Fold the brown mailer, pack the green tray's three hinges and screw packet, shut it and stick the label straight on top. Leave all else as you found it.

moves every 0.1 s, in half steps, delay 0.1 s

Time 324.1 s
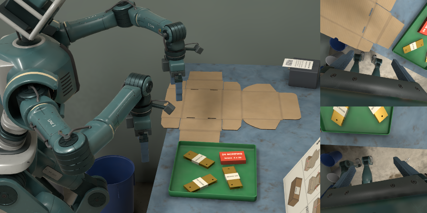C531 R474732574500600501514501401110e437689509 L501726649501600500512500401110e458676709

hold
B502503499
B506510498
B510518496
B512521496
B511518496
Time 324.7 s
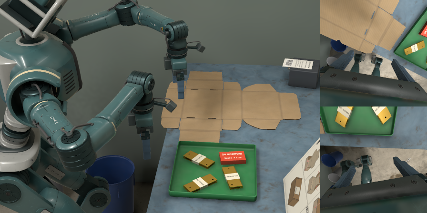C531 R476732578500600501513501401110e438689513 L504726653501600501512500401110e460676713

B506510498
hold
B500500500
B501501500
B502502499
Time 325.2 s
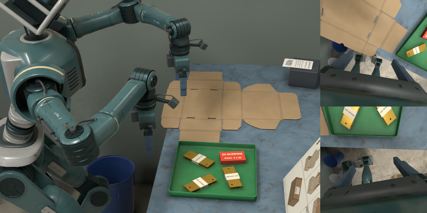C531 R478732582500600501512501401110e439689518 L506726656501600500511500401110e463676718

B502503499
B502504499
B503505499
B503506499
B504507499
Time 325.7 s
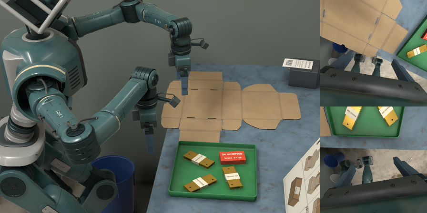C531 R478732584500600501512501401110e440689519 L507726658501600500511500401110e464676719

B504507499
B504507498
B504508498
B505508498
B505509498
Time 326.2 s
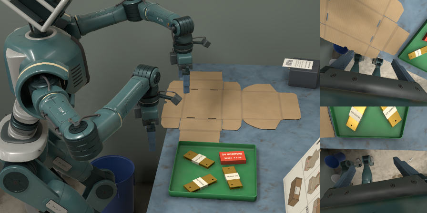C531 R480732587500600501511501401110e441689523 L509726662501600500510500401110e466676723

B505509498
B506509498
B506509498
B506509498
B505509498
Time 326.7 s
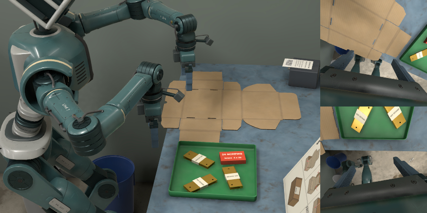C531 R482732592500600501511501401110e442689528 L511726666501600500509500400110e469676728

B505509498
B505510498
B505509498
B505509498
B505508498
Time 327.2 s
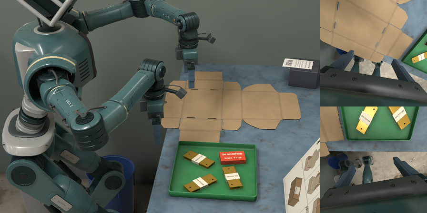C531 R484732597500600501510501400110e443689533 L514726670501600500509500400110e472676732

B505508499
B505507499
B504507499
B504507498
B503506498
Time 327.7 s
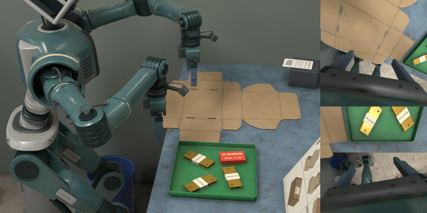C531 R486732600500600501509501400110e445689537 L516726674501600500508500400110e474676736

B503505499
B502504499
B502504499
B502503499
hold
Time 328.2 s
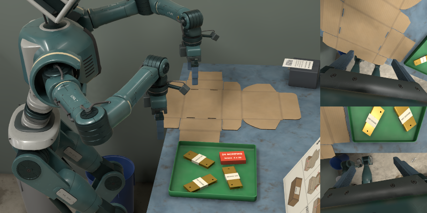C531 R486732602500600501509501400110e445689539 L517726676501600500508500400110e476676739

B501501500
hold
hold
hold
hold
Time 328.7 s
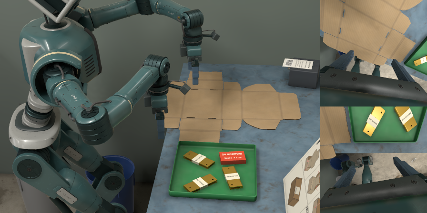C531 R487732603500600501509501400110e446689540 L517726676501600500508500400110e477676739

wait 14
R500500506500502500460 L501500501500500500460
R501498534504518496460 L506500514500504500460
R501494571507536493460 L512502528500508497460
R504492606511556488466 L519502541500512497465
R506490627514570486500 L525502549500516497500
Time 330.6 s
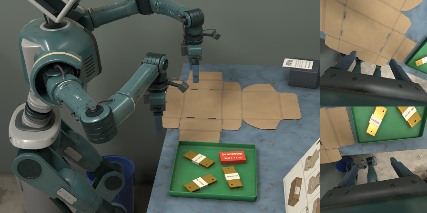C531 R487732610503600503495503400089e451689542 L518726679502600500505500400092e476677741

R506490636517578483500e592478577 L527502553500516497500
R507488637518582481500 L525502555500516497500
R507488637518584481500 L525502555500518497500
R507488634519586483500 L527502553500518497500
R506488633519584483500 L527502553500516497500
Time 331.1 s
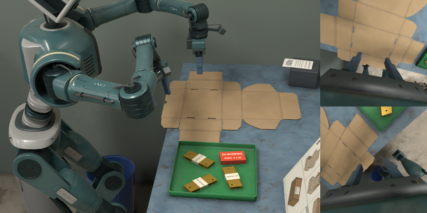C531 R488729646522597508434521428064e475684566 L525727693504600500489500401066e474678750

R506486633517582483500 L527502553500516497500
R507486631517580483500e532466666 L525502552500516497500
R504488626517574483500 L524502550500516497500
R502490596512556487500e497470619 L518502539500512497500
R501494559508534491500e489468572 L510500524501506499500
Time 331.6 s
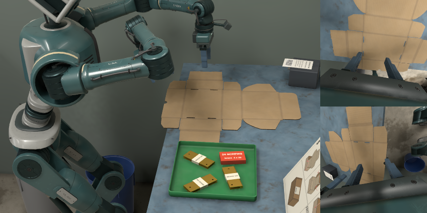C531 R489726681539592498408539495064e487676609 L532727707506600499474501403066e472680756

R503496525504516496500e491476533 L504500510501502499500
R502500507 L503500503
hold
hold
hold
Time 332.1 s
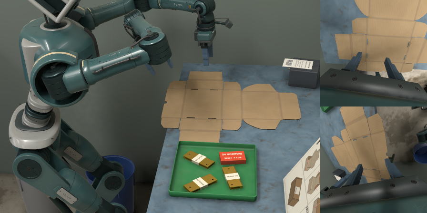C531 R489725689542590495410543511064e486672619 L534727711507600499471501404066e471680757

hold
R500504500 L500504500
R500516500e501516499 L500516500e500514500
R500534500e501532499 L500534500e500530500
R500548500e500542500 L500548500e500542500
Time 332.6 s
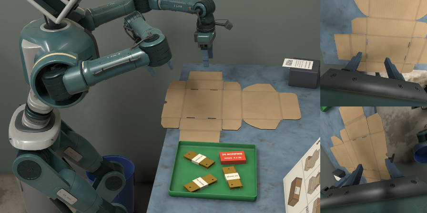C531 R489728689542590495410543511064e486673619 L534730710507600499471501404066e471681757

R500548500e500544500 L500548500e500544500
R500544500e501544499 L500546500e500544500
R500540500e501542499 L500540500e500540500
R500538500e499538499 L500538500e500538500
R500532500e499536499 L500532500e499536499
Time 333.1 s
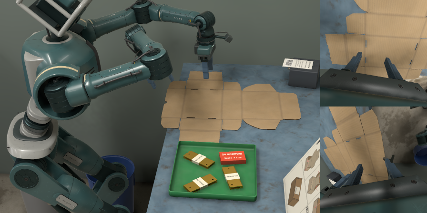C531 R489740689542591495410542510064e486685619 L534742710507600499471501404066e471692757

R500518500e499526499 L500518500e500526497
hold
hold
hold
hold
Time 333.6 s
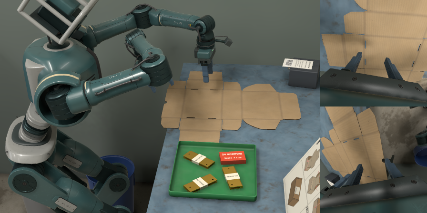C531 R489743689542591495410543510064e486690619 L534745710507600499471501404066e471698757

R500504500 L500504500
R500512500 L500512500500502500500
R500520500501500501500 L499520501
R500516500 L499516501
L500506500
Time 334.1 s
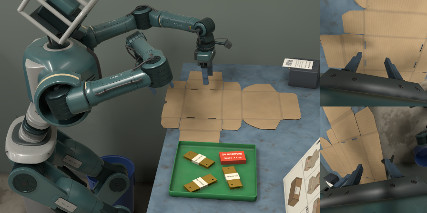C531 R489746689542591495410542511064e486691619 L533748711507600499471501404066e471699757

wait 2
R499500501
R494500503 L496500502 B502499500
R490500504 L489500503 B505498500
R486500506 L486500506 B507496500
R482500507 L482500507 B509495500
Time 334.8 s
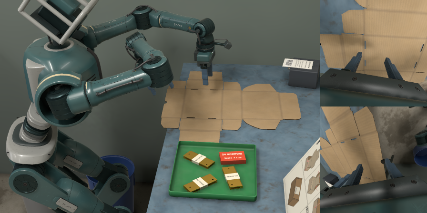C531 R489746689542591495410542511064e487691619 L533748711507600499471501404066e471699758

R476500508 L478498509 B511495500
R475500509 L475500509 B512495500
R473500510 L472502512 B513494500
R472500512 L472500512 B513493500
R472502512 L472500512 B514493500
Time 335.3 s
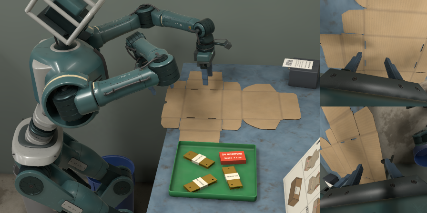C531 R489746689542591495410542511064e492691621 L533748711507600499471501404066e474699762

R473502510 L472500512 B513493500
R473500510 L473500510 B512494500
R476498508 L476500508 B511495500
R479500508 L479500508 B510496500
R485502507 L485500507 B508496500
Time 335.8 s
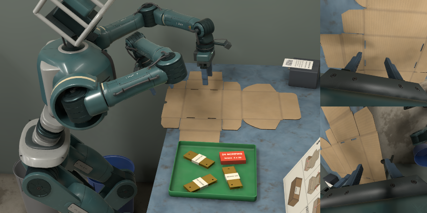C531 R489746689542591495410542511064e498690623 L533748711507600499471501404066e477699765

R489500506 L489500506 B506497500
R492498503 L493500502 B503498500
L497500500
R500500500
hold
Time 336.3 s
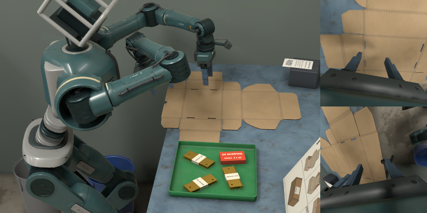C531 R489746689542591495410542511064e500690624 L533749710507600499471501404066e478699766

hold
hold
Re497492500 L501526499
L501552499
R500500500e494480500 L501564499
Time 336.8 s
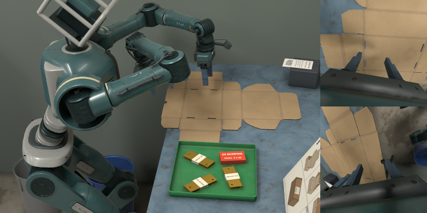C531 R489746689542591495410542511064e500690624 L533750710507600499471501404066e478700766

R499500499e493476499 L503558500500498500500
L501542499
R499500499 L500524500
L500514500
L501512501
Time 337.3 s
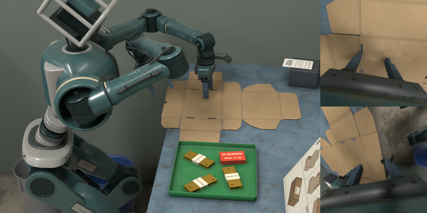C531 R489746689542591495410542511064e499686624 L534763710507600499471501404066e479706766

L507512513
R500502500 L513512527
L518512536
L516512538
L510512527
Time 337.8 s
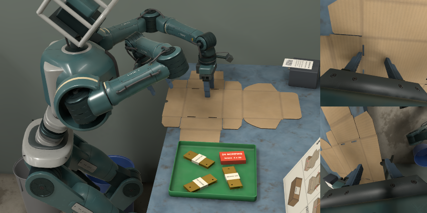C531 R488746688542591495410542511064e499686624 L536763714507600498471501404066e478706767

hold
hold
hold
R507516498500500497500 L502516507
R515534495500500494500 L502520507
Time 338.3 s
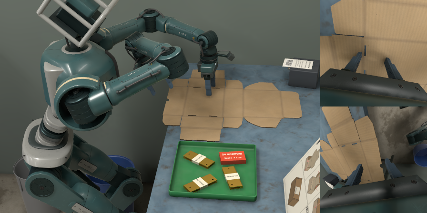C531 R488747689542591495410542511064e499686624 L537763716507600498471500404066e478706768

R525552494498502493500 L502526507
R531560491498502493500 L502530507
R532564492498502493500
R531562491498502493495
R525540494500500494500
